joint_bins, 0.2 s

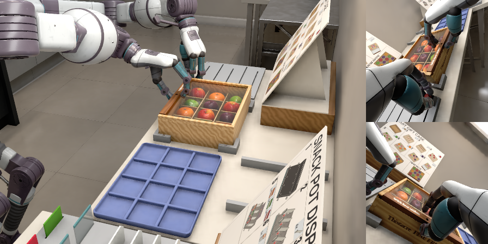R joints 143 13 -111 111 37 -84 109, 772 135 887, 42 -4 -91, 91 -1 42, 29, tips 22 33 153, 34 82 155, 9 82 154. L joints 93 62 -46 103 86 -70 -13, 764 324 859, 0 0 -100, -71 71 0, 5, tips 22 -43 153, 34 -67 154, 9 -70 155. Torso joints 271. Base. Camera 1154 -966 1459, -27 82 -50, 95 31 -1

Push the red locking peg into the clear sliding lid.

133 138 132 134 131 136 118 58 127 129 128 128 128 128 128 128 128 132 127 129 128 129 123 129 0 128 128 128 128 128 128 128 128 128 129 128 128 128
